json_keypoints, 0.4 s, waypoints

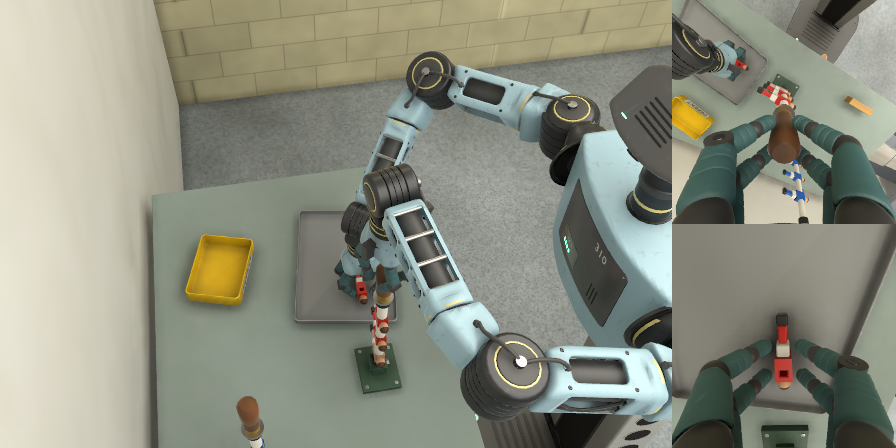R 429 -261 29, 0 0 -100, -100 1 0, 23, tips 19 -20 130, 19 19 130, -19 22 131, -19 -21 131. L 430 -69 354, 0 0 -100, -48 88 0, 16, tips 19 16 131, 19 -16 131, -19 -16 131, -19 16 131. Base. Camera 615 596 1403, -9 -60 -80, -99 17 -1
{"right": {"points": [428.9, -261.0, 148.8, 450.0, -260.7, 28.7, 407.5, -260.4, 28.8], "thumb": [18.6, -20.1, 130.3], "index": [18.6, 18.6, 130.4], "middle": [-18.6, 21.6, 130.8], "ring": [-18.6, -21.4, 131.0]}, "left": {"points": [430.1, -69.1, 474.0, 421.5, -53.2, 354.0, 438.6, -84.5, 354.0], "thumb": [18.6, 15.6, 130.9], "index": [18.6, -16.2, 130.9], "middle": [-18.6, -16.2, 130.9], "ring": [-18.6, 15.6, 131.0]}, "base": [0.0, 0.0, 0.000]}

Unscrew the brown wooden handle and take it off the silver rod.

{"right": {"points": [428.9, -260.5, 234.6, 459.4, -260.2, 114.6, 398.1, -259.8, 114.7], "thumb": [18.6, -28.5, 131.1], "index": [18.6, 29.3, 131.2], "middle": [-18.6, 29.4, 130.6], "ring": [-18.6, -29.1, 131.1]}, "left": {"points": [428.8, -68.3, 473.6, 422.1, -55.3, 353.6, 437.1, -81.5, 353.7], "thumb": [18.6, 14.2, 131.1], "index": [18.6, -15.4, 131.0], "middle": [-18.6, -9.2, 130.9], "ring": [-18.6, 14.6, 131.2]}, "base": [0.0, 0.1, 0.000]}
